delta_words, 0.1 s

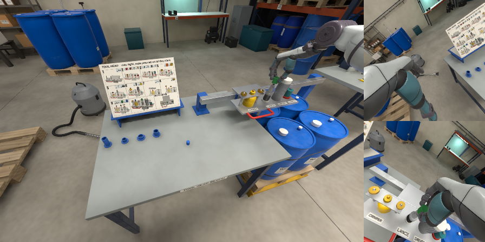R 508 336 684, 0 100 0, -28 1 96, 18, tips 22 36 153, 34 74 154, 9 74 154. L -648 213 267, 0 100 1, 25 1 -97, 119, tips 21 14 152, 30 -130 154, 6 -130 154. Base. Head -14 44. Camera 647, 0 69 72, 100 0 0

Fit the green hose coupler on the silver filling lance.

R down 10 tipaway 0 close 14t501515496i499493498m500491496 L right 0t500500500 B500500500
